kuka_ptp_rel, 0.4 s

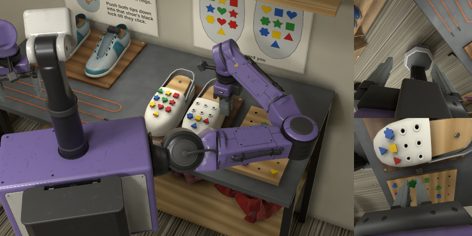R joints 141 97 43 119 47 119 -72, 393 -428 119, -1 0 -100, 83 -56 0, 18. L joints 151 38 44 112 -22 -91 76, 438 175 247, 0 0 -100, 0 -100 0, 94. Torso joints 700. Base. Camera -782 -146 1263, 71 -8 -70, -15 -99 -4

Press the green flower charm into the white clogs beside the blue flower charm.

R: PTP_REL {A1 -7.80, A2 -19.57, A3 1.28, A4 -4.23, A5 17.58, A6 -17.56, A7 16.81}
R: GRIP(0.0)
L: PTP_REL {A1 0.05, A2 -0.05, A3 0.03, A4 0.04, A5 0.04, A6 0.00, A7 0.06}
